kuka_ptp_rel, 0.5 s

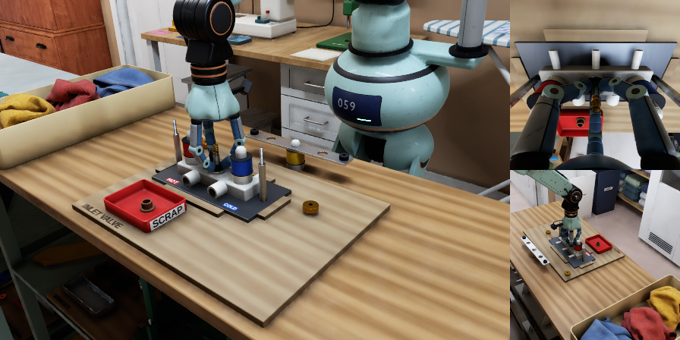R joints -3 44 79 0 49 -59, 576 31 66, 0 0 -100, 46 89 0, 13, tips 0 -13 146, 13 8 146, -14 8 146. Torso joints 270. Base. Camera 1068 603 436, -64 -62 -46, -68 73 -4

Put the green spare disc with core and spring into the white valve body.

PTP_REL {A1 -0.13, A2 0.12, A3 -0.28, A4 -0.46, A5 0.62, A6 0.03}
GRIP(24.6)
SET_thumb({thumb_x 1.0, thumb_y -13.2, thumb_z 3.1})
SET_index({index_x 13.0, index_y 6.4, index_z 3.4})
SET_middle({middle_x -16.3, middle_y 9.3, middle_z 6.1})
